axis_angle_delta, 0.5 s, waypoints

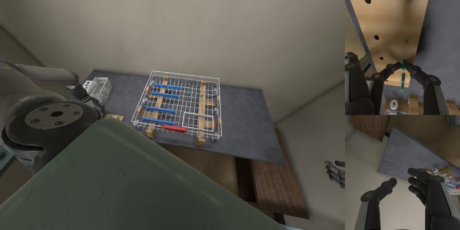R 494 -449 267, 46 45 -77, -81 56 -16, 25, tips 0 -22 145, 23 20 147, 0 21 146, -23 20 147. L 211 691 42, 0 -26 -97, 93 35 -10, 7, tips 0 16 145, 23 -99 133, 0 -9 147, -23 -101 131. Base. Camera 110 38 737, 45 28 -85, 54 -84 0

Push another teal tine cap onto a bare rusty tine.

right position: 0.0 0.0 0.0; rotation: 1.00 0.02 -0.01 0.1; thumb: 0.0 0.0 0.0; index: 0.0 0.1 0.0; middle: 0.0 0.0 0.0; ring: 0.0 0.0 0.0
left position: 0.0 0.0 0.0; gripper: 0.0; thumb: 0.0 -0.9 -0.3; index: 0.0 0.8 0.6; middle: 0.0 0.9 -0.5; ring: 0.0 1.0 0.8
base: 0.0 0.0 0.0
